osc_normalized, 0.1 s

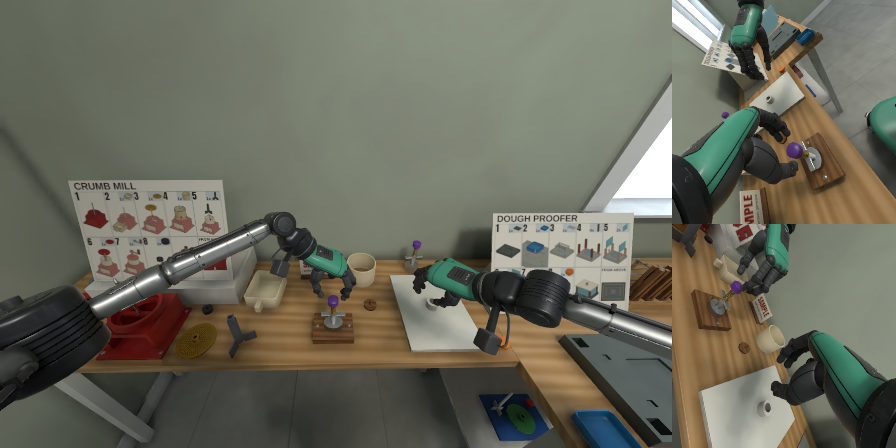R 464 -226 172, 38 0 -93, 69 67 28, 29, tips 15 25 124, 24 69 125, 7 69 126, -9 40 66, -21 39 59. L 486 2 155, 1 -1 -100, 1 100 -1, 40, tips 15 -19 124, 24 -75 126, 6 -74 125, -10 -40 66, -22 -39 59. Base. Camera 116 -2 595, 84 -1 -54, -1 -100 0

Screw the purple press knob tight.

[0.000, 0.000, 0.000, 0.000, 0.000, 0.000, 0.40, 0.000, 0.000, 0.000, 0.000, 0.000, 0.000, 0.000, 0.000, 0.000, 0.000, 0.000, 0.000, 0.000, 0.000, 0.000, -0.016, 0.047, 0.046, -0.026, -0.044, 0.079, 0.17, 0.000, 0.000, 0.000, 0.000, 0.000, 0.000, 0.000, 0.000, 0.000, 0.000, 0.000, 0.000, 0.000, 0.000, 0.000, 0.000, 0.000, 0.000]
